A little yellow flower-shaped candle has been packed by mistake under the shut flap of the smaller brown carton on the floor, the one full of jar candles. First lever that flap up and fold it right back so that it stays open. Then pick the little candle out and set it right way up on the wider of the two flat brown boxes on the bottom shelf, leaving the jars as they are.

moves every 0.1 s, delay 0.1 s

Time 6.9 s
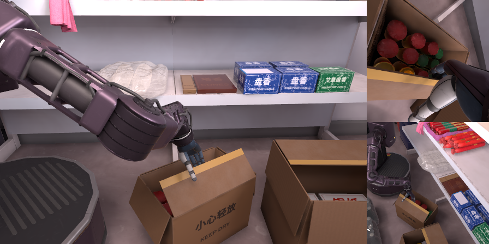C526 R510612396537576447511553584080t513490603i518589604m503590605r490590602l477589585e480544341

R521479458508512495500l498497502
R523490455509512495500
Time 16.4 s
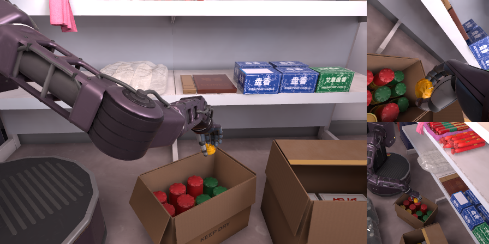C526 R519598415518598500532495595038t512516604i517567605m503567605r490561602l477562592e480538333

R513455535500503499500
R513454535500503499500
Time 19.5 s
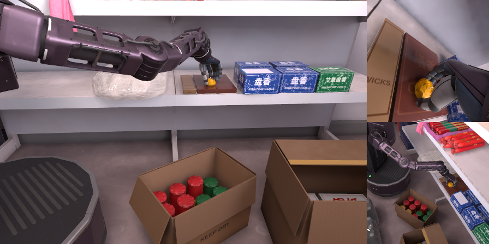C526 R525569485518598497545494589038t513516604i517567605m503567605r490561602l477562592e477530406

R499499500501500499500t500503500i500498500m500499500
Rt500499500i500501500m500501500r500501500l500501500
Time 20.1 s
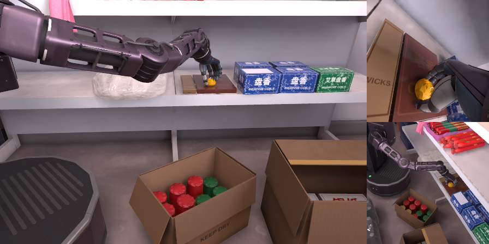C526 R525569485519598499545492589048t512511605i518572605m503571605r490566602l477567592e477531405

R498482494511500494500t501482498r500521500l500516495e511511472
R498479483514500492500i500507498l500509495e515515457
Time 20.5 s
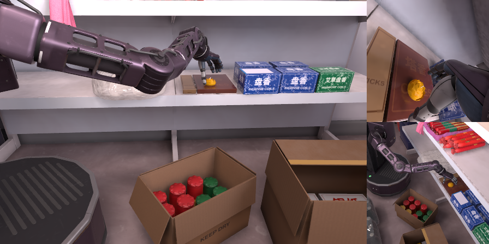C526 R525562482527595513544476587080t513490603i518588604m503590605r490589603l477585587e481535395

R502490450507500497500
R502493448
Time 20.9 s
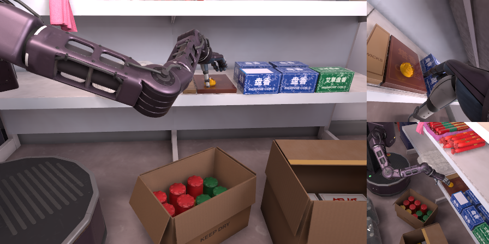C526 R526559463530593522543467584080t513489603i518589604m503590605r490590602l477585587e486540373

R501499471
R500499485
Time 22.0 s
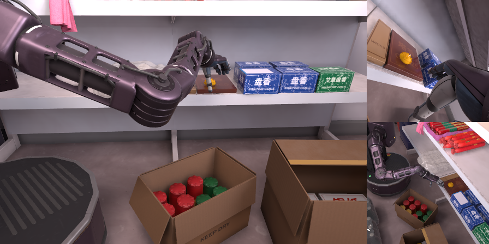C526 R527558453531593521543467584080t513489603i518589604m503590605r490590602l477585587e487539360

hold
hold
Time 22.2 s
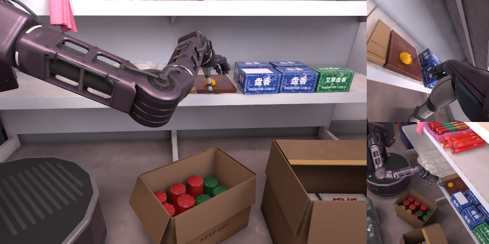C526 R527558453531593521543467584080t513489603i518589604m503590605r490590602l477585587e487539360

hold
hold
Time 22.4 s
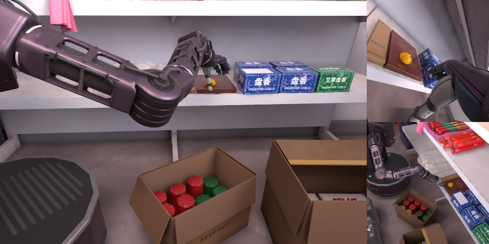C526 R527558453531593521543467584080t513489603i518589604m503590605r490590602l477585587e487539360

done
